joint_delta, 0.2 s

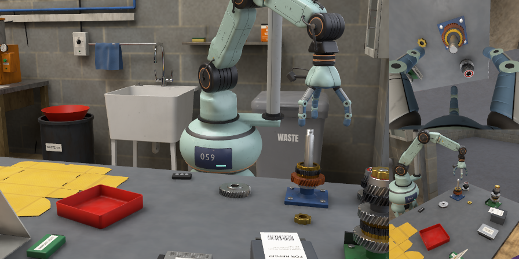R joints -43 28 82 -5 65 -88, 402 377 243, 0 0 -100, -69 73 0, 121, tips 0 -69 146, 59 34 147, -59 34 147. Torso joints 287. Base. Camera 1669 333 487, -95 -24 -22, -24 97 -1

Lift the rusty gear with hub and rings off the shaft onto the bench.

R540475545511479467501t500500500i500500500m500501500 B500500500
